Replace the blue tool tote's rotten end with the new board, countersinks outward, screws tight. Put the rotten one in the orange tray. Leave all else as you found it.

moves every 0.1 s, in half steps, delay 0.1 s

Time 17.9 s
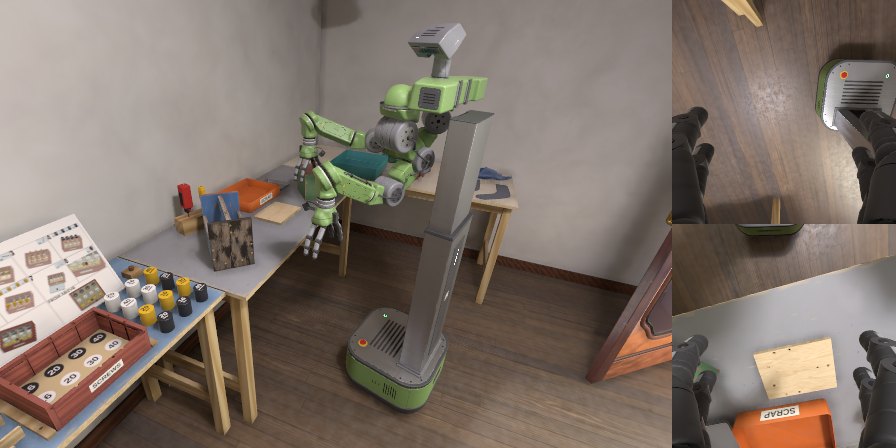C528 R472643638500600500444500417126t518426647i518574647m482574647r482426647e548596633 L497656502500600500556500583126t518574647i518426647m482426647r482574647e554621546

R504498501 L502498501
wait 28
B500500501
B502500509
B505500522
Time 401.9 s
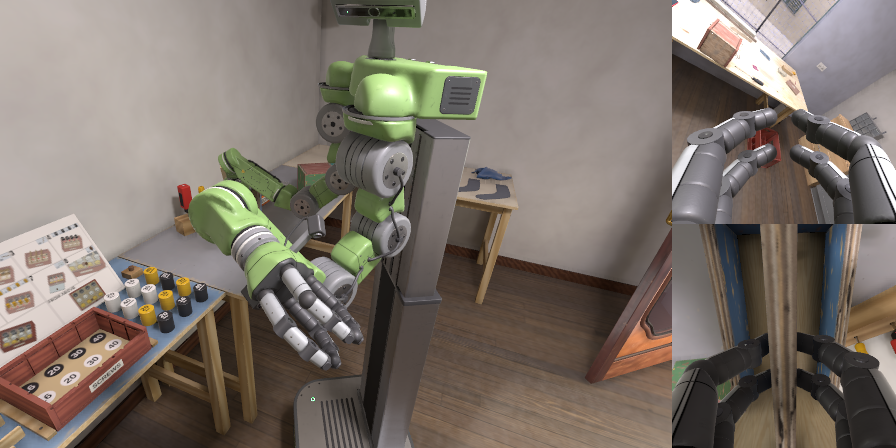C528 R406650577490583555401500483011t519487645i518513646m482513646r482487646e482623515 L505575316567526430462432437012t518514647i518486647m482486647r482514646e502615393

R491512567466500494500
R492516565466502494500
R493518561466502494500
R491516562468500495500e455446573 Le500502500
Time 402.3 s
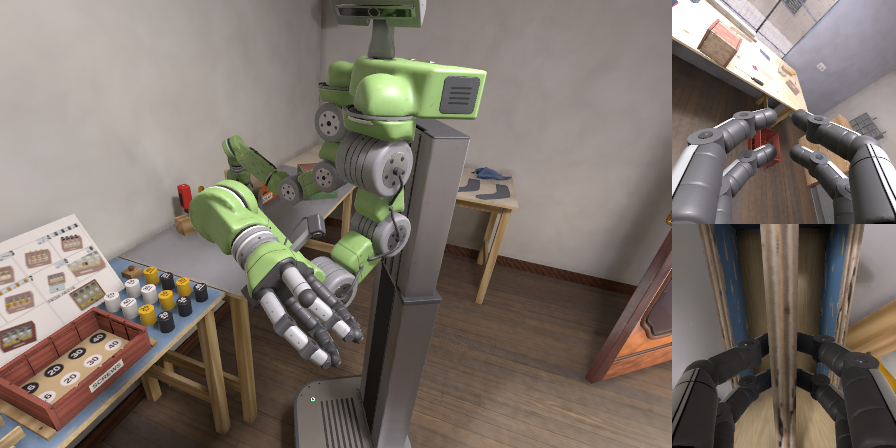C528 R403654591495595531401500483011t519487645i518513646m482513646r482486646e470616529 L505574316567526430462432438012t518514647i518486647m482486647r482514646e502615393

R488498564472500496500
R492496559475500498500
R496500547477500498500
R498502535482500498500
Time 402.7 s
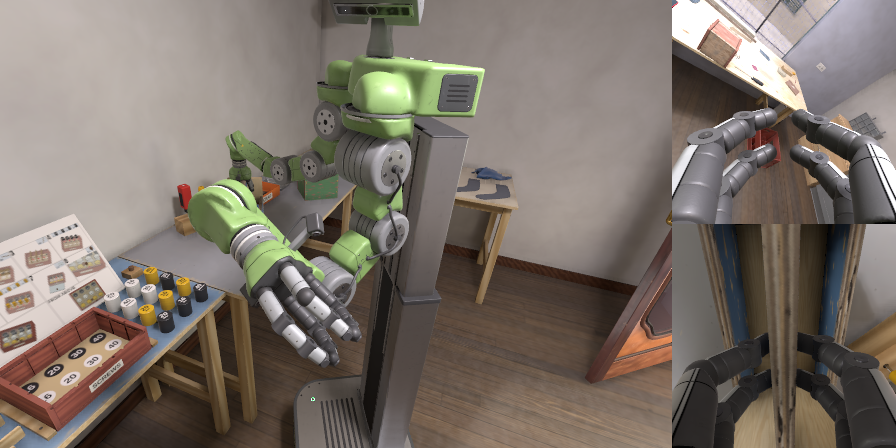C528 R401660603499600509401500483011t519487645i518513646m482513646r482486646e461605545 L504574317567526430462432438012t518514647i518486647m482486647r482514646e502615393

R496492524487500500500
R498492512
hold
R503492499498500499500
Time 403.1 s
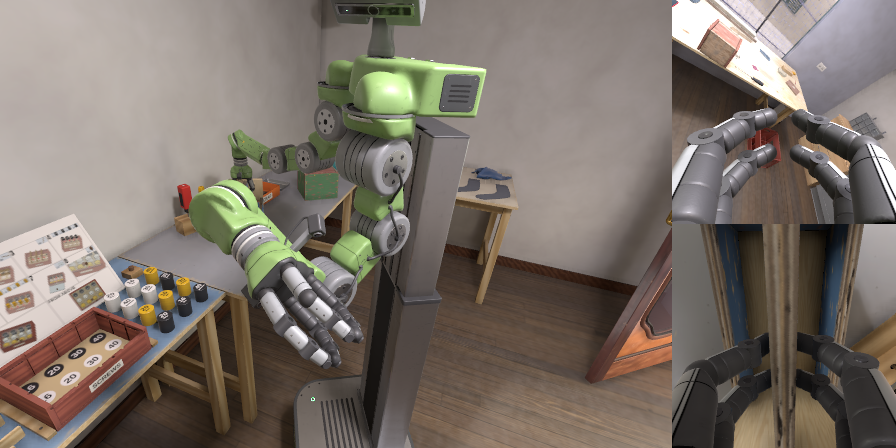C528 R401661608500600501401500483011t519487645i518513646m482513645r482486646e457598553 L505574316567526430462432438012t518514647i518486647m482486647r482514646e502615393

hold
hold
hold
R503468497
R504448495
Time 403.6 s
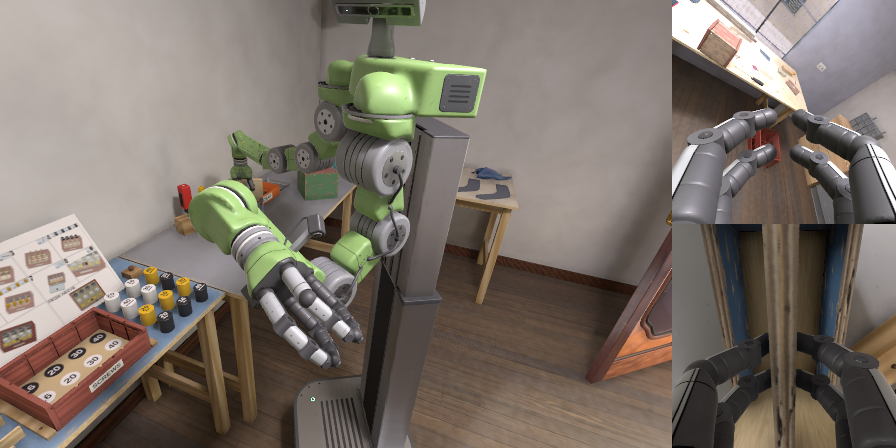C528 R400661608500600502401500483011t519487645i518513646m482513645r482486646e457598553 L505574316567526430462432438012t518514647i518486647m482486647r482514646e502615393

R506428489497490501500
R514426479498478499500
R519440471498468499500
R521466465498464499500
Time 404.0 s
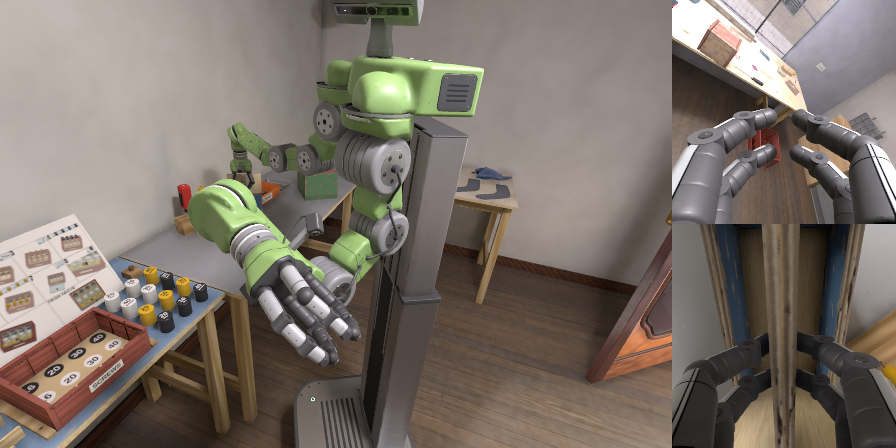C528 R401652606500600501403500476011t519487645i518513646m482513645r482486646e458596552 L504574317567526430461432438012t518514647i518486647m482486647r482514646e502615393

R520482467500462500500
R518486468500460500500
R515488469498460499500
R515488469498462499500
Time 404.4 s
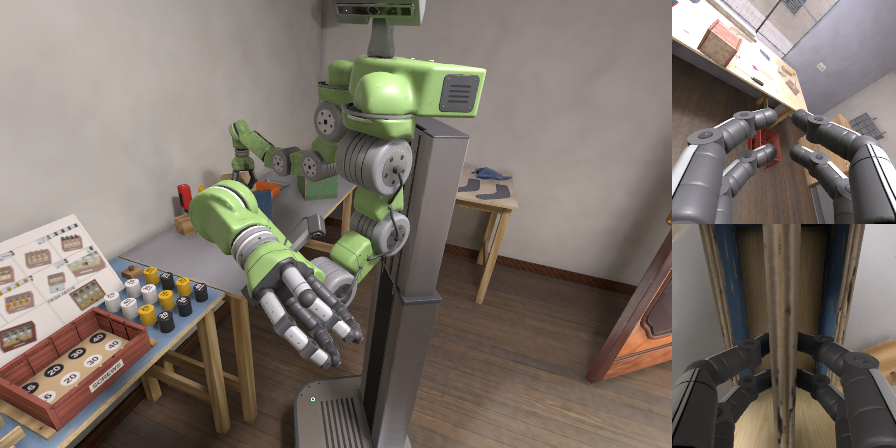C528 R405649600499600501413500451011t519487645i518513646m482513645r482486646e462599547 L505574316567526430462432438012t518514647i518486647m482486647r482514646e502615393

R515488469500462500500
R517486470500462500500
R515486469500462500500
R514486471500462500500
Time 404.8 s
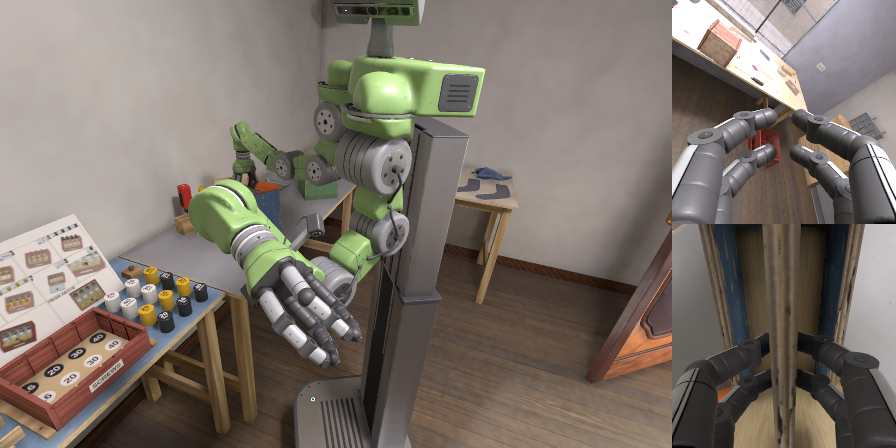C528 R408650594500600500430500429011t519487645i518513646m482513645r482486646e465601543 L505574317567526430461432438012t518514647i518486647m482486647r482514646e502615393

R512488472501462498500
R511488474501462498500
R509488474498462499500
R509488474498462499500
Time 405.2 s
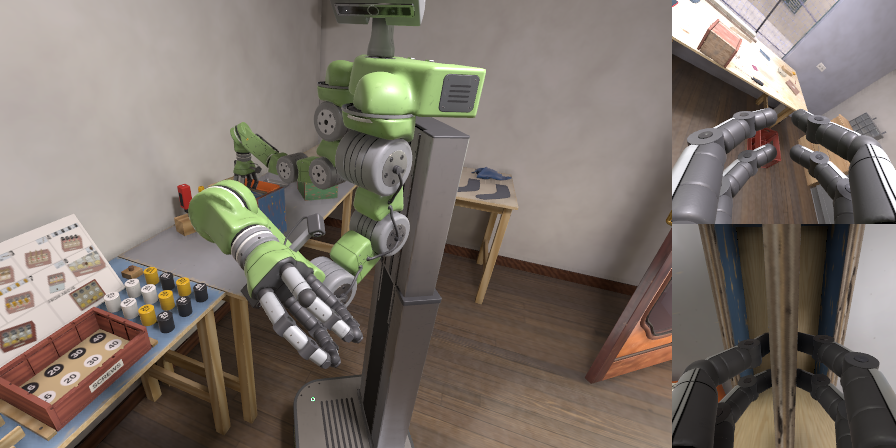C528 R410650589500600501452500412011t519487645i518513646m482513645r482486646e468601539 L505574316567526430462432438012t518514647i518486647m482486647r482514646e502615393

R509488474500462500500
R509488475500464500500
R509486475500464500500
R506486477500462500500
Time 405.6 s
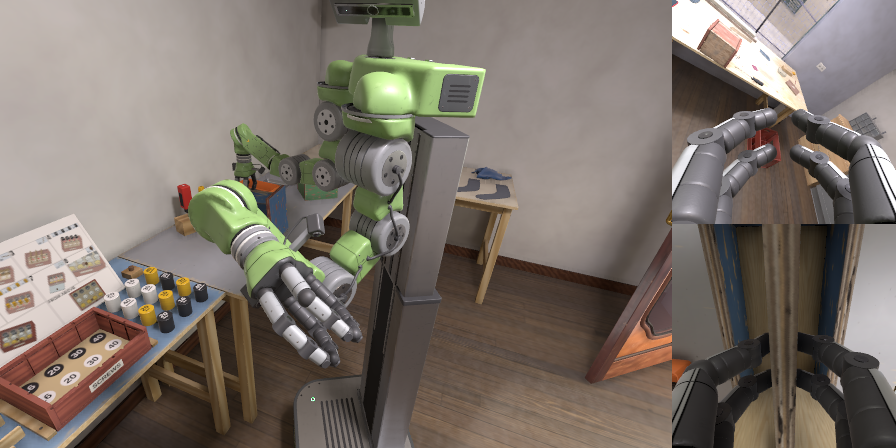C528 R411650584500600500478500402011t519487645i518513646m482513645r482486646e470602536 L505574316567526430462432438012t518514647i518486647m482486647r482514646e502615393

R505488479500462500500
R504488478500462500500
R504488478500462500500
R503488480500462500500
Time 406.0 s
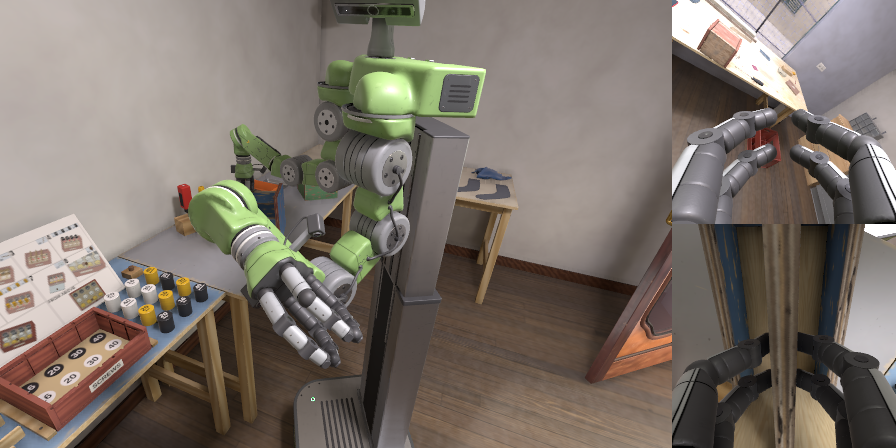C528 R411650580499600500506500400011t519487645i518513646m482513645r482486646e472601533 L505574316567526430462432438012t518514647i518486647m482486647r482514646e502615393

R502486482501462498500
R500486481501462498500
R498488480500464500500
R498488480500464500500
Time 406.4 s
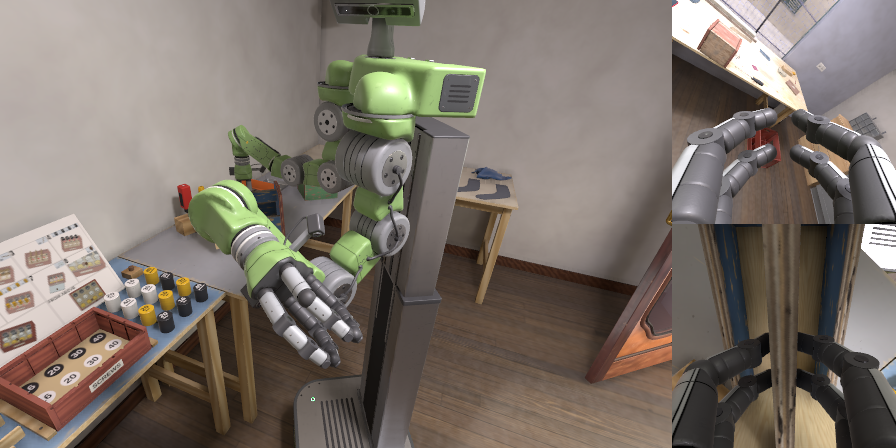C528 R411650576500600500533500406011t519487645i518513646m482513645r482486646e472600531 L505574316567526430462432438012t518514647i518486647m482486647r482514646e502615393

R498486482500462500500
R498486482500462500500
R497488484502462501500
R495488483502462501500
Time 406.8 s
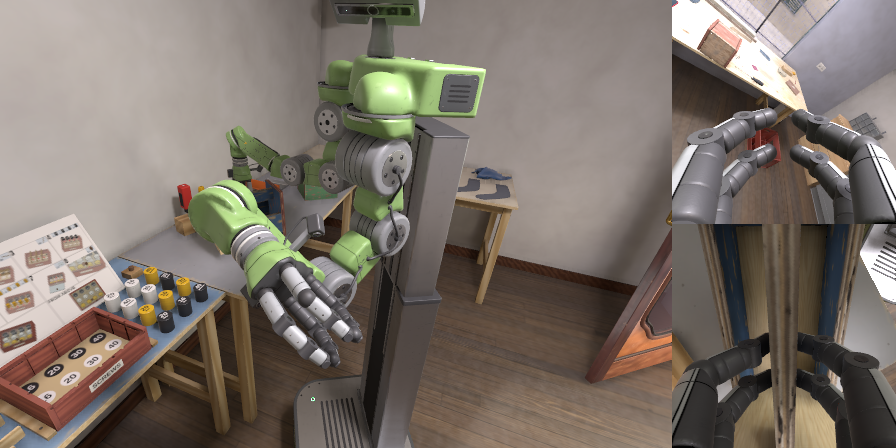C528 R410650573500600499558499418011t519487645i518513646m482513645r482486646e473600530 L505574316567526430462432438012t518514647i518486647m482486647r482514646e502615393

R495488485500462500500
R495486485500462500500
R492486487500462500500
R492486487502462501500
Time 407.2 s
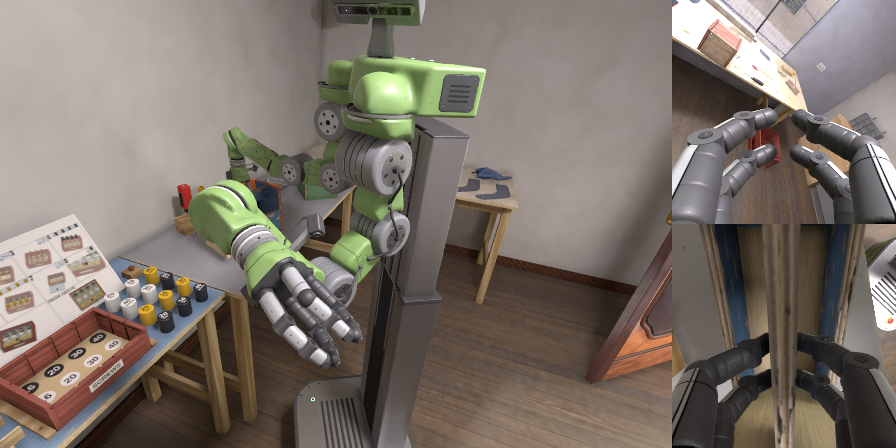C528 R408650570500600499578499437011t519487645i518513646m482513645r482486646e472599529 L505574316567526430462432438012t518514647i518486647m482486647r482514646e502615393

R491488488502464501500
R489488488502464501500
R489486488500462500500
R489486490499462502500
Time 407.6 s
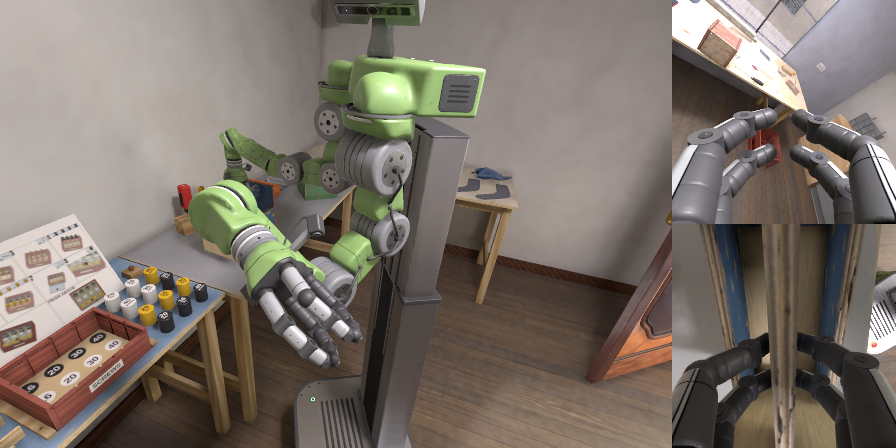C528 R405650568500600500592500461011t519487645i518513646m482513645r482486646e471597528 L505574316567526430462432438012t518514647i518486647m482486647r482514646e502615393

R487486489501462503500
R486486491502462501500
R484486492502462501500
R486486493500462500500
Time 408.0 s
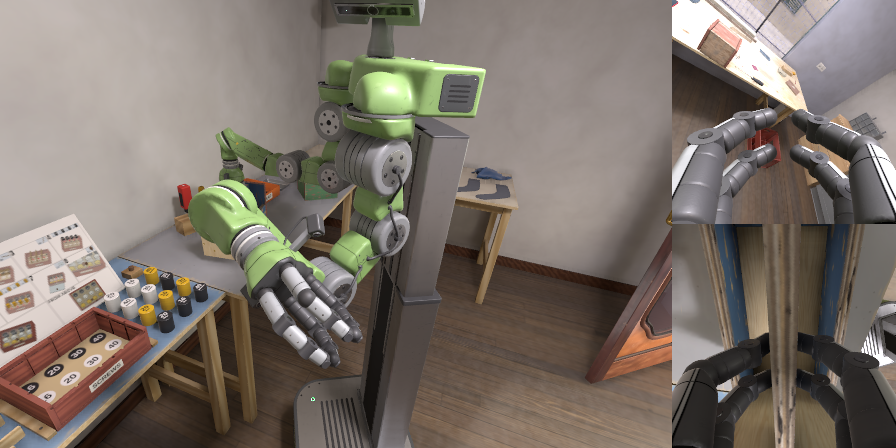C528 R402650567500600500599500488011t519487645i518513646m482513645r482486646e469596528 L505574316567526430462432438012t518514647i518486647m482486647r482514646e502615393

R484488490500464500500
R484486492501464503500
R483486494501462503500
R480488495502462501500
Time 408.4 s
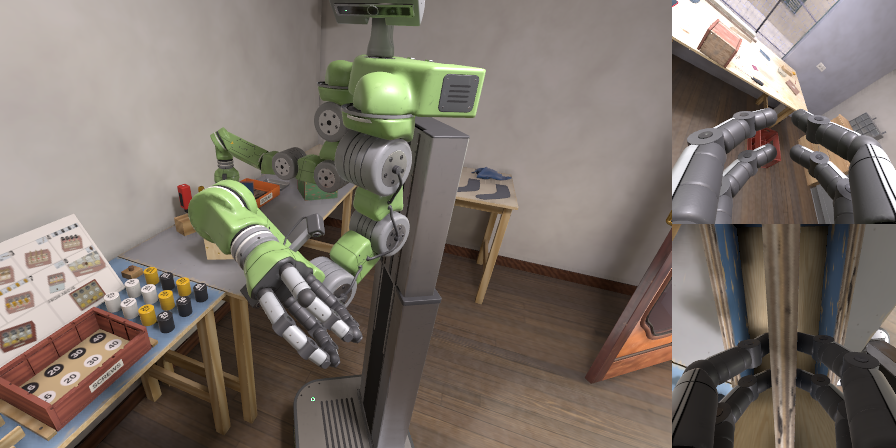C528 R398650565500600500599500515011t519487645i518513646m482513645r482486646e466594529 L505574316567526430462432438012t518514647i518486647m482486647r482514646e502615393

R480502495502466501500
R485518495501472503500
R495530496499482502500
R501530496
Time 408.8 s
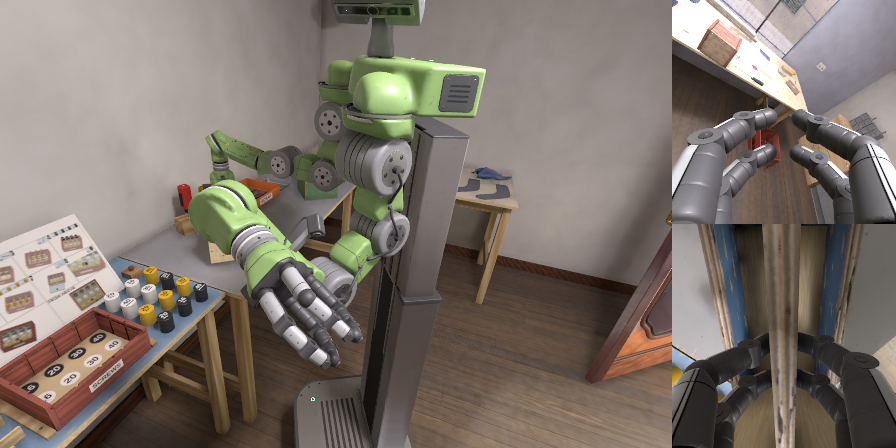C528 R393654565500600500592500539011t519487645i518513646m482513645r482486646e462593529 L505574316567526430462432438012t518514647i518486647m482486647r482514646e502615393

R505522498
R505508498
hold
hold
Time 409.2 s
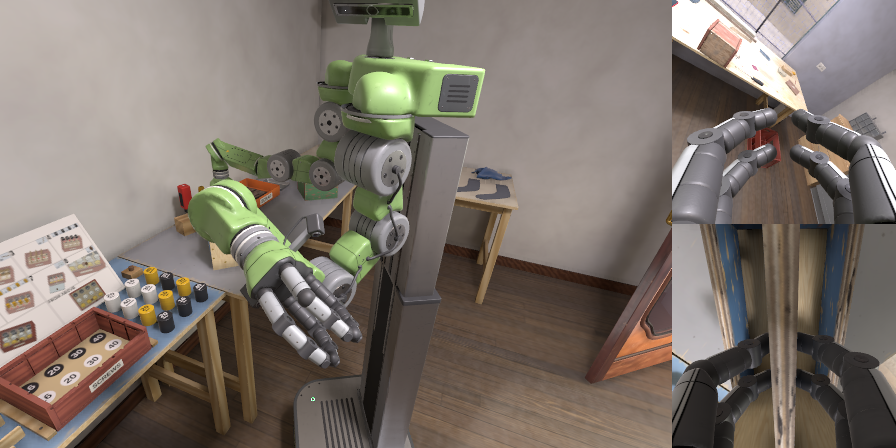C528 R392661565500600499591500542011t519487645i518513646m482513645r482486646e462596530 L504574316567526430462432438012t518514647i518486647m482486647r482514646e502615393

hold
hold
Rt499531480i500454466m500456468r500544468
R503498497t500514493i500477489m500479490r500522490
R503496497t500499500i500500501m500499500r500500501
